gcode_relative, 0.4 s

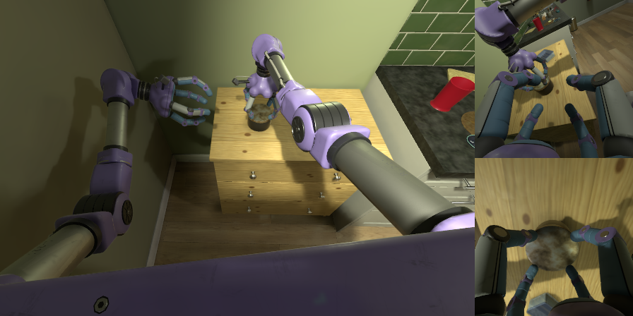R 777 -187 86, 0 0 -100, 64 -77 0, 94, tips 0 -57 177, 56 1 177, -5 57 178, -61 -3 178. L 671 48 222, -3 -92 -39, -94 -10 31, 76, tips 0 48 179, 48 0 179, 0 -48 179, -48 0 179. Camera 88 -8 738, 56 -6 -83, -11 -99 0

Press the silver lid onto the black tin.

T1 G91 G1 X0.1 Y0.3 Z12.9 A0.4 B0.3 C0.2 S120.2
T1 M100 (thumb) 0.0 -45.5 12.2
T1 M100 (index) 59.9 0.2 19.7
T1 M100 (middle) 0.0 59.3 19.5
T1 M100 (ring) -59.1 0.1 19.7
T2 G91 G1 X-0.1 Y-0.2 Z0.0 A0.0 B0.0 C0.0 S75.9
